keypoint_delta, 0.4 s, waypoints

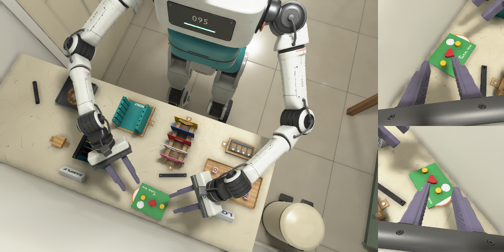R -205 856 31, 34 68 -65, -89 0 -46, 42. L -42 857 -35, -70 68 -22, -30 0 95, 42. Base. Camera 1789, 0 96 27, 100 0 0

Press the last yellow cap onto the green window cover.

done
